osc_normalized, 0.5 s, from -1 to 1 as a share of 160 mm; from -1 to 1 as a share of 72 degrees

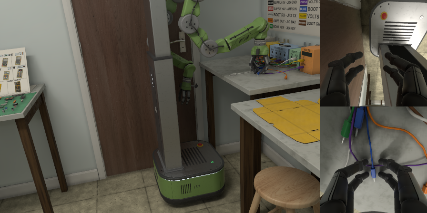R 417 -235 867, 0 0 -100, 72 -70 0, 22, tips 18 -19 146, 18 19 147, -18 19 147, -18 -19 147. L 56 192 600, -25 0 -97, 0 -100 0, 50, tips 18 33 146, 18 -33 146, -18 -33 146, -18 33 146. Base. Camera -407 -1714 1305, 14 93 -35, 98 -19 -10

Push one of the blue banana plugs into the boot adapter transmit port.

[0.015, 0.015, -0.022, 0.000, 0.000, 0.000, 0.91, 0.001, 0.042, 0.000, 0.000, -0.048, 0.000, 0.000, -0.047, 0.000, 0.000, 0.052, 0.000, 0.000, 0.000, 0.000, 0.000, 0.000, 0.000, 0.20, 0.000, 0.000, 0.000, 0.000, 0.000, 0.000, 0.000, 0.000, 0.000, 0.000, 0.000, 0.000, 0.000, 0.000, 0.000]
